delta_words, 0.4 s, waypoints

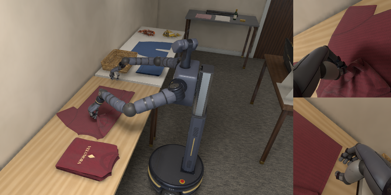R -258 1124 1959, 0 100 0, -96 1 27, 29, tips 15 24 124, 21 69 125, 4 69 125, -13 70 122, -28 71 109. L -361 1186 1475, 14 99 3, 97 -14 21, 0, tips 14 -42 124, 21 -50 125, 3 -47 125, -13 -47 121, -28 -49 110. Base. Camera 1254, 2 56 83, 100 -4 0

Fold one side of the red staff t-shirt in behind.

R right 0 open 1t500500500i500500500m500500500r500500500l500500500 L left 1 down 8 near 1 cw 2 tipright 2t506465480i498522489m502510493r500500500l500500500 B500500500
